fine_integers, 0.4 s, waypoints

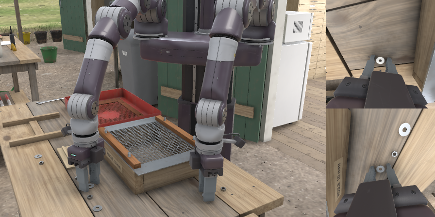R 571 -198 12, 1 0 -100, 97 -24 1, 34. L 522 120 12, 1 0 -100, -90 -45 -1, 34. Base. Camera 1300 238 532, -90 -27 -34, -29 96 0
57068,-19799,1224,24710,19293,113,3383,52154,12039,1236,-26679,16524,-205,3394,0,0,0

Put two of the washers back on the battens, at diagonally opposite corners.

57018,-19762,951,24762,19248,158,494,52160,12029,1096,-26591,16729,-169,252,12,43,9
